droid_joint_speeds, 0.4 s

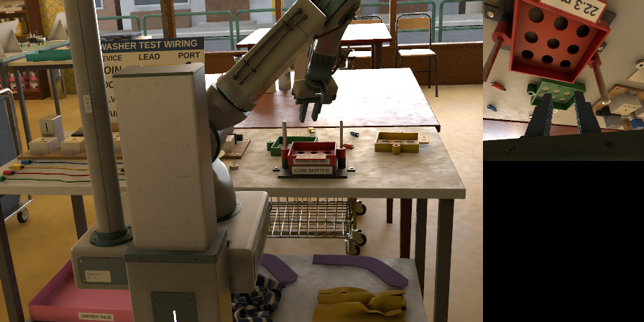R joints 89 45 73 115 -36 32 -25, 524 -207 159, 47 21 -86, -40 92 1, 26. Torso joints 549. Camera -1064 -282 560, 94 16 -31, 15 -99 -6

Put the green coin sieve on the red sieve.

[-0.60, 0.51, 0.20, -0.73, 0.01, 0.83, -0.84, 0.76, 0.000]
